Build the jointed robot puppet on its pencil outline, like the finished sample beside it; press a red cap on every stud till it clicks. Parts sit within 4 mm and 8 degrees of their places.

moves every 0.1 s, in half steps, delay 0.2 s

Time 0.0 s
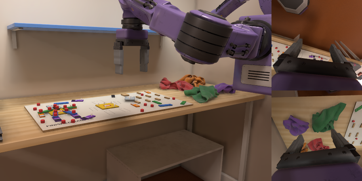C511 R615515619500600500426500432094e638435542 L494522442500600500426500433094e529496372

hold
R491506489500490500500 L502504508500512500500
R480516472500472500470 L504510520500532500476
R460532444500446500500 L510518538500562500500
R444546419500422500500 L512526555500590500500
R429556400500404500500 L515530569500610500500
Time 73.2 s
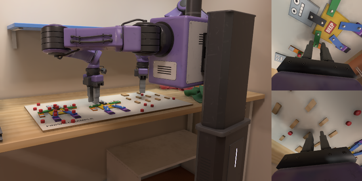C511 R507566573499600501505501400024e564452591 L447569532500600500578500438028e432497451

R495500341500486500500e434488418 L472494362500492500500
R496500340500486500500 L470498354500492500500
R496502352497488499500 L470500354498492501500
R497506367497490499500 L469502357498492501500
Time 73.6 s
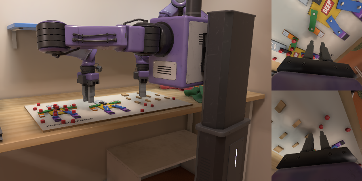C511 R506566547500600501513501401024e553449578 L443566515500600501580501440024e436496433

R498510396497492499500 L471504365498492501500
R498514426498494501500 L474508378497492499500
R498516460e476516481 L478510402
R499518482e482518501 L485512431497496499500
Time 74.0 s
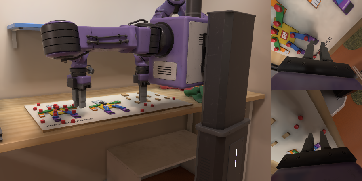C511 R506566524500600501520500402024e544449564 L438566492500600501583501444024e450498409

R499514498e487520514 L491516464
R499510503e493516516 L496518484
L499516494
L501510497
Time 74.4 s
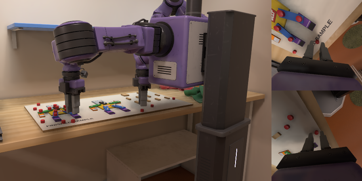C511 R506569518500600500521500402024e541451562 L436568478500600500584500446024e461499399

hold
hold
hold
R500514500
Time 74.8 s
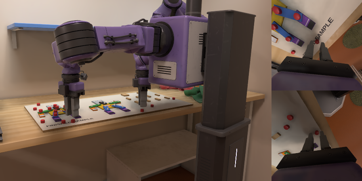C511 R505570519500600500521500402024e540453563 L435570478500600500584500446024e461499399

R497528499e484524500
R497536499e480532504
R499532498500498500500e482534512
R500522500e487526514
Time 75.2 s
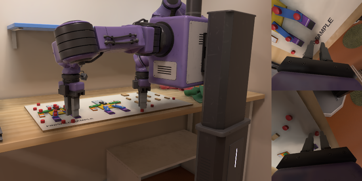C511 R505572519500600500521500402024e539454563 L436570478500600500584500446024e461499399

R500512500e493520513
R500506500500500500500e496512509
R500502500500500500476
hold
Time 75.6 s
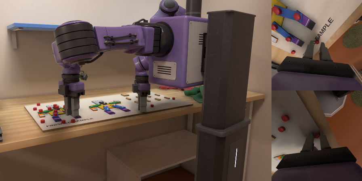C511 R505576519500600500522500402024e537459565 L435570478500600500584500446024e461499399

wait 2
R500498500
R500490500
R500480500
R498464501
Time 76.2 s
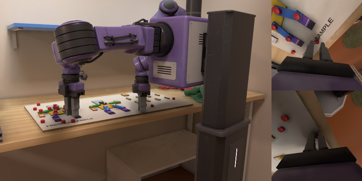C511 R505576518500600500522500402015e537459566 L435570478500600500584500446024e461499399

R491452505
R473450513
R451458523e511504528
R414472538e496528530
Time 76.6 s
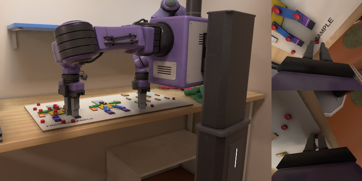C511 R504571519499600500522500402015e539457567 L435570478500600500584500446024e461499399

R387486551e484546525
R393496550e481546515
R422500536e483536507
R458506519
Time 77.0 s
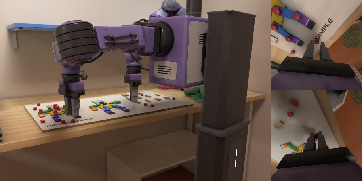C511 R493566524500600500522500402015e539460572 L436570478500600500584500446024e461499399

R482512508
R495512503
R499508503
hold
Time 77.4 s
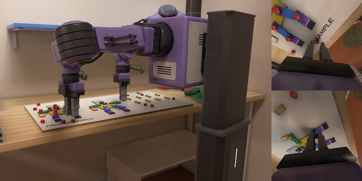C511 R483566528500600500522500402015e537465572 L435570478500600500584500446024e461499399

R502502499
hold
hold
R500500500
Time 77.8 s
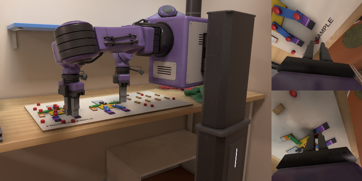C511 R482567529500600500522500402015e537465572 L435570478500600500584500446024e461499399

R500502500
R500508500
R500516500
R499520498
R499520498
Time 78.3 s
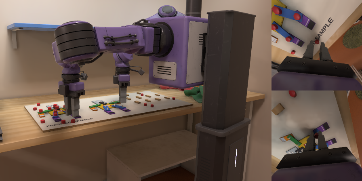C511 R482568529500600500522500402015e536465572 L435570478500600500584500446024e461499399

R500518500
R501518502
R501516502
R500514500
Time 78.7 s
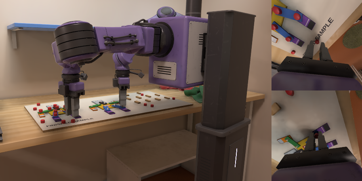C511 R482571528500600500522500402015e535467571 L435570478500600500584500446024e461499399

hold
hold
hold
R500500500
R500486500
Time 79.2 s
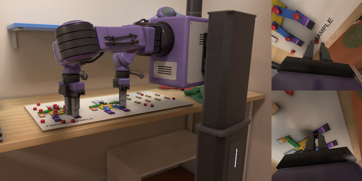C511 R482572528499600500522500402015e535467571 L436570478500600500584500446024e461499399

R500470500
R500460500e514482508
hold
R503490501
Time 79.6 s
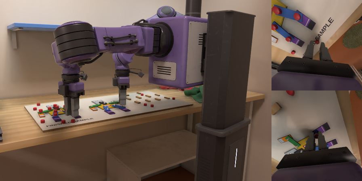C511 R482569528500600500522500402015e535466571 L435570478500600500584500446024e461499399

R500502500
R500506500
R500504500
hold
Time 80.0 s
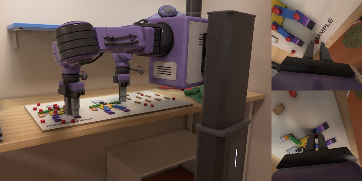C511 R482567528500600500522500402015e537465572 L435570478500600500584500446024e461499399

hold
hold
R500508500
R500514500
R503520501
